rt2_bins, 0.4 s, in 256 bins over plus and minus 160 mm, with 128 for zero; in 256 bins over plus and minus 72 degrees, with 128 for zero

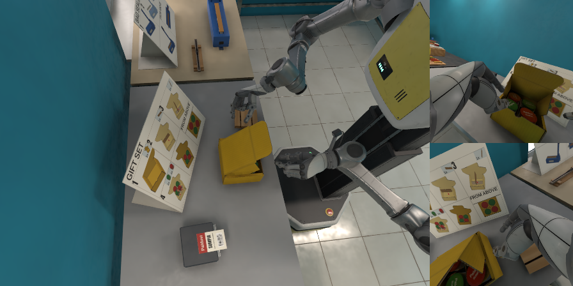R 508 -100 922, 30 68 -67, 70 -64 -33, 25, tips 14 22 134, 16 79 136, 7 47 80, -11 43 71. L 398 104 941, 75 -45 -48, -63 -71 -32, 9, tips 16 -32 134, 17 -69 135, 7 -47 80, -11 -43 71. Base. Camera 708 416 1734, -10 -45 -89, -99 12 5

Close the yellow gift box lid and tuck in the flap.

0 167 133 134 129 146 150 154 127 123 128 128 134 128 128 128 128 128 128 128 121 115 151 150 113 115 231 128 128 128 128 128 128 128 128 128 128 128 128 128 128 128
